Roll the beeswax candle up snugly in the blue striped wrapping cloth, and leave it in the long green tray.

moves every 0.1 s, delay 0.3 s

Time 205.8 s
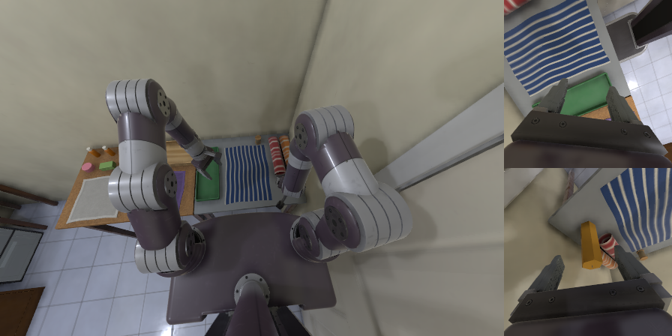C561 R546684333516588544406500534094e538564305 L458679344525597494454507412073e448559317

hold
hold
hold
hold
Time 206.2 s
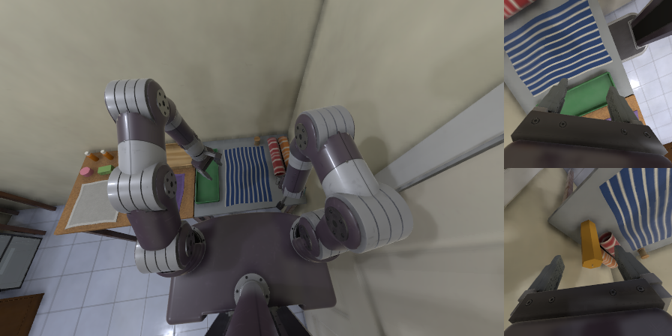C560 R545684334516588544406500534094e535564309 L457678345525597495454507412073e446559320

hold
hold
hold
R501504504503503498500
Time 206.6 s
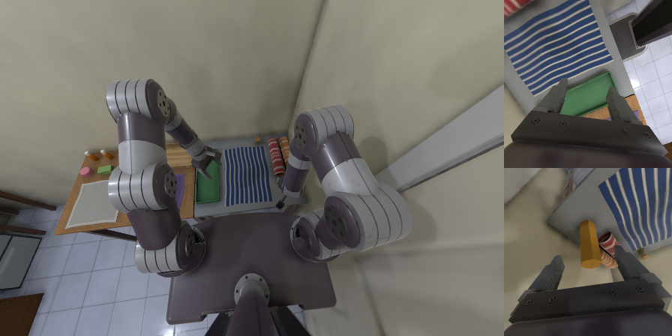C560 R545684334516588544406500534094e536564307 L457679345525597495454507412073e447559318

R502510508505506497500
R504515512508509495500
R505517514510511494500
R505518514511511494500
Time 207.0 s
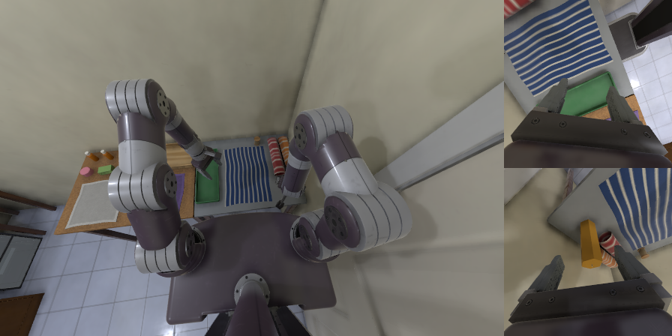C560 R545685336519587546407501537094e534567310 L457678345525597495454507412073e446559319

R505518514511511494500
R506520515511511494500
R507521517510511494500
R509521516508508495500
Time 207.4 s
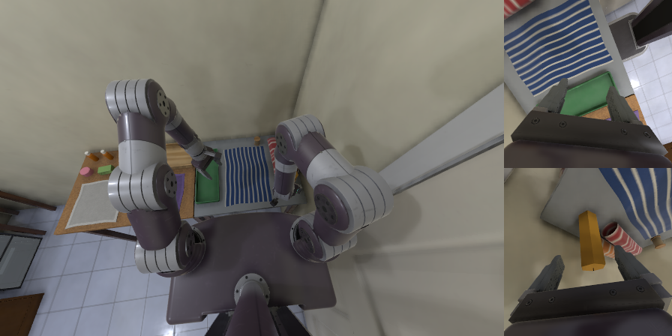C560 R547693342533578553414501551094e525581315 L457678345525597495454507412073e447559319

R510519514506504496500
R510516512505501497500
R509513510503500498500
R506507505502500499500
